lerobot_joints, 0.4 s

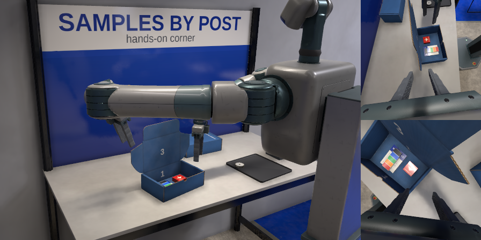R joints 82 24 -104 95 80 -73 41, 598 -84 924, 0 1 -100, 55 -84 0, 75. L joints 88 46 -95 82 108 -69 -58, 688 258 1051, 2 -38 -92, -100 0 -2, 50. Torso joints 836. Base. Camera -474 1025 1589, 70 -65 -30, -67 -74 3
{"right_j1.pos": 81.8, "right_j2.pos": 24.1, "right_j3.pos": -104.1, "right_j4.pos": 95.3, "right_j5.pos": 80.2, "right_j6.pos": -72.9, "right_j7.pos": 40.5, "right_grip.pos": 59, "left_j1.pos": 87.6, "left_j2.pos": 46.2, "left_j3.pos": -95.1, "left_j4.pos": 82.4, "left_j5.pos": 107.6, "left_j6.pos": -69.4, "left_j7.pos": -58.1, "left_grip.pos": 39, "t1.pos": 836.2, "forward.pos": 0.0, "left.pos": 0.0, "turn_left.pos": 0.0}

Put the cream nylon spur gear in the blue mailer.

{"right_j1.pos": 82.7, "right_j2.pos": 37.7, "right_j3.pos": -106.4, "right_j4.pos": 101.7, "right_j5.pos": 79.3, "right_j6.pos": -70.8, "right_j7.pos": 12.9, "right_grip.pos": 72, "left_j1.pos": 87.7, "left_j2.pos": 46.2, "left_j3.pos": -95.1, "left_j4.pos": 82.4, "left_j5.pos": 107.6, "left_j6.pos": -69.5, "left_j7.pos": -58.1, "left_grip.pos": 39, "t1.pos": 835.4, "forward.pos": -0.2, "left.pos": -0.1, "turn_left.pos": 0.0}
